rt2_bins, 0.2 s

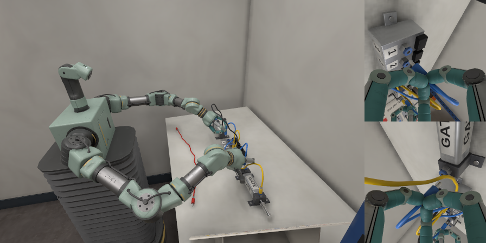R 731 -235 116, 69 43 -58, -69 64 -34, 2, tips 0 -10 133, 4 3 128, -9 8 134. L 729 18 118, 69 -44 -58, 69 64 34, 2, tips 0 11 133, 4 -2 128, -8 -7 134. Base. Camera 419 -860 718, 7 87 -49, 99 -13 -9

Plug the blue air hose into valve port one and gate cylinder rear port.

0 130 128 127 128 127 127 255 128 128 128 128 128 128 128 128 128 129 128 127 128 128 128 255 128 128 128 128 128 128 129 128 127 128 128 128
